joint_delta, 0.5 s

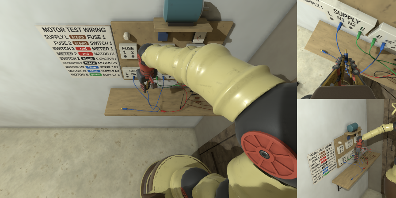R joints -22 -10 25 100 -4 50 0, 520 186 209, 26 5 -97, 41 -91 7, 11. Torso joints 120. Base. Camera 48 190 742, 59 -3 -81, -4 -100 0

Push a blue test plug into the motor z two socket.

R629483489493502489569489 B500500500
